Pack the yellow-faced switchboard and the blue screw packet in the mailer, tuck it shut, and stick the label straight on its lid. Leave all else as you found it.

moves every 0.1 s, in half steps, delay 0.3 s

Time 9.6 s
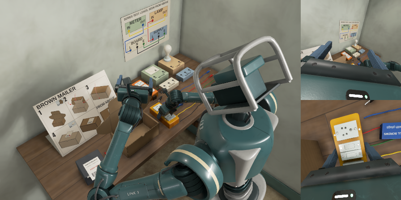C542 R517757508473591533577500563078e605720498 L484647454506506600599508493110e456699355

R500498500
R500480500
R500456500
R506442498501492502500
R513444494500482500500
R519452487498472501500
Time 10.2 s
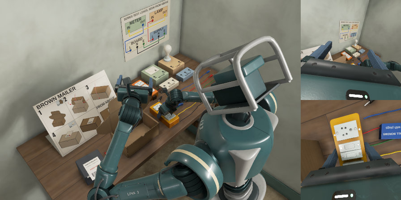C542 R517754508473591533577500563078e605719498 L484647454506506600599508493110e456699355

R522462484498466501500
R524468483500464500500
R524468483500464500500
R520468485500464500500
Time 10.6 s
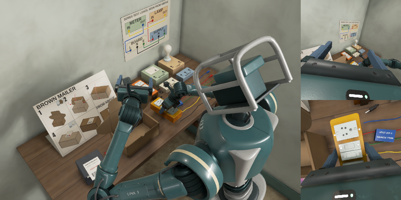C542 R520743506468591528567501574078e608715502 L484647454506506600599508493110e456699355

R516470484500462500500
R509470484500462500500
R505470483500464500500
R503470484500464500500
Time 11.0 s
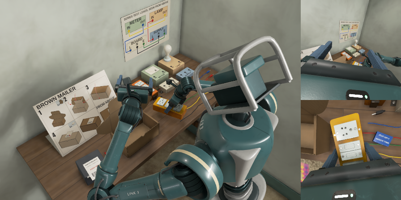C542 R525737503462591519545500590078e616710504 L484647454506506600599508493110e456699355

R499470484498464501500
R490474482498464501500
R479478477500464500500
R469482473500462500500
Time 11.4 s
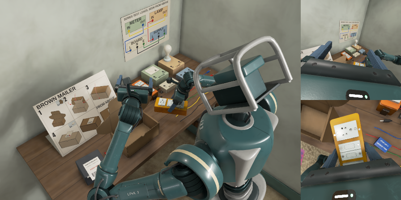C542 R526731499459591508518500598078e619705506 L484647454506506600599508493110e456699355

R462484469500462500500
R454488465501464502500
R445492462501464502500
R437496458498464501500
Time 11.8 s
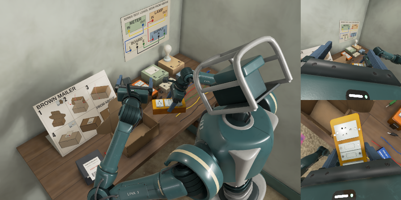C542 R522727495458591497494500600078e614704508 L484647454506506600599508493110e456699355

R431498454498464501500
R427500453500464500500
R425500454501464502500
R425500454501464502500
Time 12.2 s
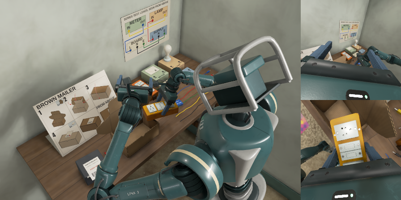C542 R509725486461591484464501593078e601705508 L484647454506506600599508493110e456699355

R429500455501466502500
R445500464500474500500
R462500475500482500500
R482498489
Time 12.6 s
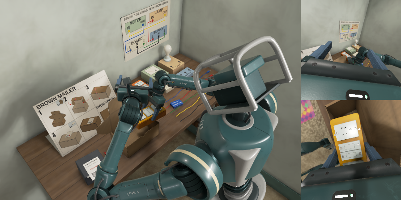C542 R493726476466591475441500581078e582704504 L484647454506506600599508493110e456699355

R493498498499498503500
R500498500
hold
R499498498 L498502501500500500495
